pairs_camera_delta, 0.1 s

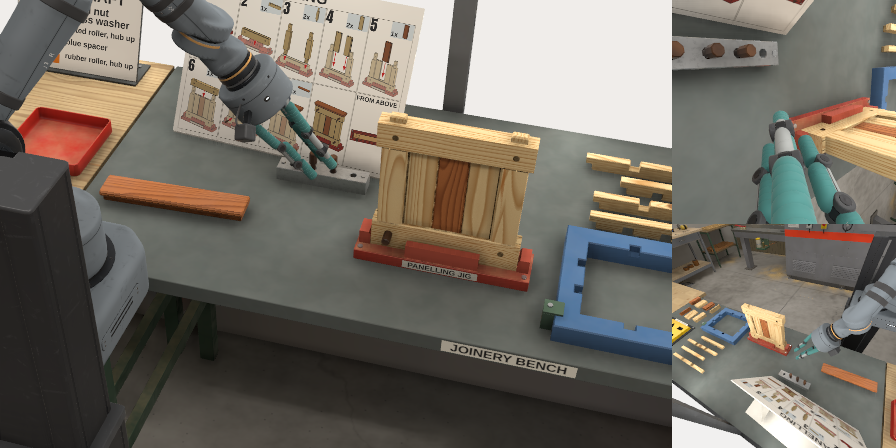R -27 -100 1681, 57 62 54, 73 -69 3, 29. Base. Camera 1914, 3 -77 -64

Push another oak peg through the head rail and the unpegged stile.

position x=+2 y=-23 z=+38 rotation rx=-11.3 ry=-1.7 rz=-6.5 | base forward=+0 left=+0 turn_left=+0.0
